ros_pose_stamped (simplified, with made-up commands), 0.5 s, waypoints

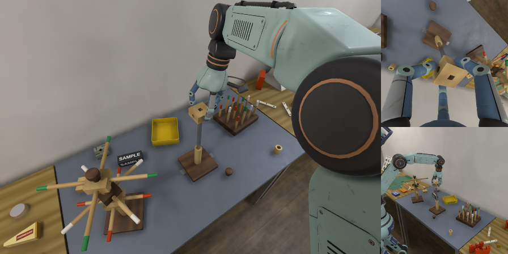R 478 263 326, -15 15 -98, -69 70 21, 45, tips 0 -26 146, 29 13 149, -31 13 149. Base. Head 11 48. Camera 50 225 721, 65 13 -75, 19 -98 0
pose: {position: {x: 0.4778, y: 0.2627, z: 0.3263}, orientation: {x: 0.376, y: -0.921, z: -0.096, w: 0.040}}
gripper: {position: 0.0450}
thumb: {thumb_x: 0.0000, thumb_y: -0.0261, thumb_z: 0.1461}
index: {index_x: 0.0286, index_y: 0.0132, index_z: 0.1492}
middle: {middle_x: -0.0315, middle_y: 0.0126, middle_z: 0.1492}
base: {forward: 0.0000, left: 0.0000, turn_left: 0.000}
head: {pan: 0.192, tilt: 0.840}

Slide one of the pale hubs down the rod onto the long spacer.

pose: {position: {x: 0.4779, y: 0.2615, z: 0.1989}, orientation: {x: 0.369, y: -0.909, z: -0.179, w: 0.074}}
gripper: {position: 0.0304}
thumb: {thumb_x: 0.0000, thumb_y: -0.0257, thumb_z: 0.1460}
index: {index_x: 0.0117, index_y: 0.0101, index_z: 0.1445}
middle: {middle_x: -0.0162, middle_y: 0.0114, middle_z: 0.1461}
